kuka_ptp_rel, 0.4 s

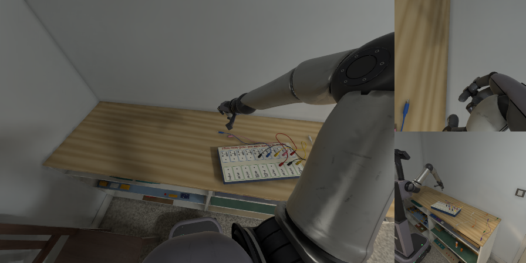R joints 149 17 0 110 -1 2 -50, 547 -211 218, 17 -26 -95, 87 50 2, 13, tips 14 21 90, 14 57 92, 6 36 62, -8 34 55. Torso joints 788. Base. Head -8 52. Camera 124 -12 674, 61 -8 -79, -14 -99 0

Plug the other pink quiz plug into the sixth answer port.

PTP_REL {A1 -15.38, A2 -2.47, A3 -0.83, A4 -11.75, A5 13.63, A6 1.39, A7 13.78}
GRIP(13.8)
